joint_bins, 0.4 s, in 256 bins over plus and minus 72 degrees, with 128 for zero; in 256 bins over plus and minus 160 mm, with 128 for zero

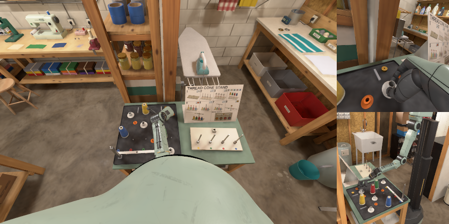R joints -21 14 74 -29 -51 76, 692 173 858, 27 28 -92, 80 -60 5, 7, tips 20 38 148, 21 76 149, 8 52 85, -14 48 75. Torso joints 777. Base. Head 12 54. Camera 101 15 1747, 57 12 -81, 20 -98 0

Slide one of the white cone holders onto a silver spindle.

129 126 138 131 121 123 0 128 128 128 128 128 128 128 128 124 128 129 125 128 128 128 128 128 128
